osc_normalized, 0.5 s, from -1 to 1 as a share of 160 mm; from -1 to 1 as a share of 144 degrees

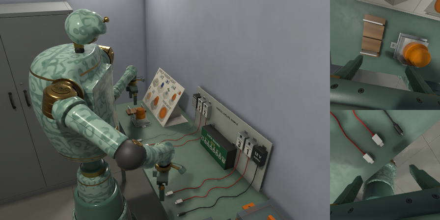R 381 -153 897, 0 0 -100, 0 -100 0, 110. L 99 597 935, 0 -1 -100, 46 -89 1, 100. Base. Camera 450 -973 1780, -7 86 -50, 100 9 1

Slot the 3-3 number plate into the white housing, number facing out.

[0.000, 0.000, 0.000, 0.000, 0.000, 0.000, -1.00, 0.073, 0.074, 0.021, 0.000, 0.000, 0.000, -0.82, 0.000, 0.000, 0.000]
